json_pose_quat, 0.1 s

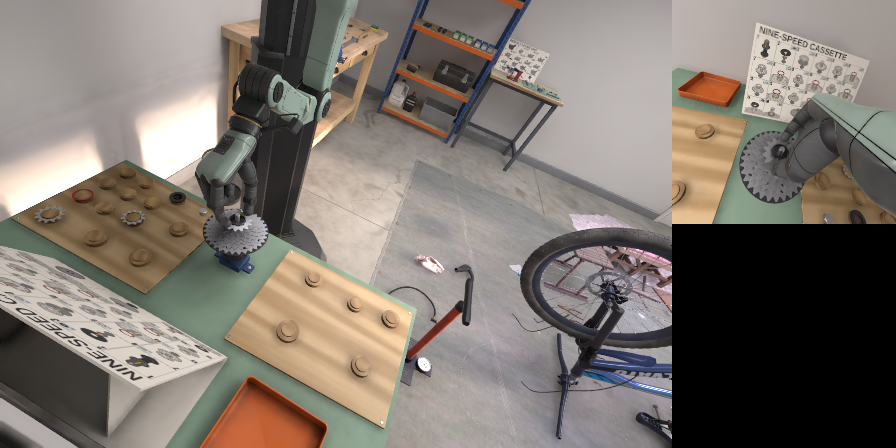R 440 -316 158, 28 14 -95, 43 -90 0, 21, tips 19 27 148, 20 82 150, 8 52 85, -13 49 76. Base. Camera 900 -448 637, -55 48 -68, 43 87 26
{"arm": {"position": [0.440, -0.316, 0.158], "rotation": [0.035, -0.963, -0.219, -0.156], "gripper": 0.021, "thumb": [0.019, 0.027, 0.148], "index": [0.020, 0.082, 0.150], "middle": [0.008, 0.052, 0.085], "ring": [-0.013, 0.049, 0.076]}, "base": [0.000, 0.000, 0.000]}

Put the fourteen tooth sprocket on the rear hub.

{"arm": {"position": [0.440, -0.316, 0.154], "gripper": 0.006, "thumb": [0.020, 0.030, 0.149], "index": [0.021, 0.079, 0.150]}}
